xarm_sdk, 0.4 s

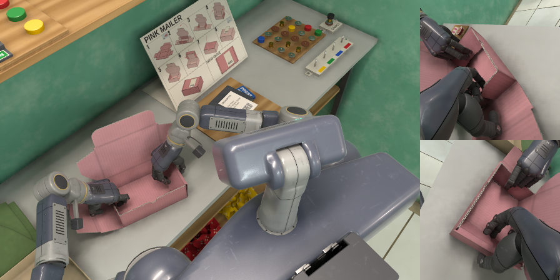R 484 -35 43, -2 -17 -99, 11 98 -17, 38, tips 15 14 124, 24 66 126, 6 69 126, -10 40 66, -22 39 60. L 498 174 28, 12 -2 -99, 18 98 0, 26, tips 16 -18 107, 16 -75 108, 6 -43 74, -10 -40 66, -22 -39 60. Base. Camera -184 289 1117, 52 -36 -78, -58 -81 -1
right.set_servo_cartesian([483.6, -35.4, 43.1, -170.3, -0.4, 173.7])
right.set_gripper_position(340)
right.move_thumb(15.0, 13.9, 124.3)
right.move_index(24.4, 66.1, 126.0)
right.move_middle(6.2, 68.5, 125.6)
right.move_ring(-9.8, 40.1, 65.8)
right.move_little(-21.5, 39.3, 59.8)
left.set_servo_cartesian([498.1, 173.5, 28.5, -180.0, 6.9, 169.5])
left.set_gripper_position(229)
left.move_thumb(16.0, -18.3, 106.7)
left.move_index(16.2, -75.1, 107.6)
left.move_middle(6.1, -43.3, 74.4)
left.move_ring(-9.9, -39.7, 65.6)
left.move_little(-21.6, -39.3, 59.9)
base.move(0.0, 0.0, 0.0)

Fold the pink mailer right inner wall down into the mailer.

right.set_servo_cartesian([483.2, -41.0, 42.0, -162.9, -0.2, 173.6])
right.set_gripper_position(204)
right.move_thumb(15.1, 24.2, 123.4)
right.move_index(23.6, 61.1, 124.4)
right.move_middle(6.2, 61.9, 124.1)
right.move_ring(-9.8, 40.6, 63.3)
right.move_little(-21.1, 39.3, 57.4)
left.set_servo_cartesian([497.5, 175.5, 19.4, -180.8, 6.0, 169.4])
left.set_gripper_position(233)
left.move_thumb(15.6, -18.1, 106.6)
left.move_index(15.9, -75.3, 108.0)
left.move_middle(6.5, -43.5, 77.4)
left.move_ring(-9.9, -40.3, 67.1)
left.move_little(-21.1, -39.3, 59.0)
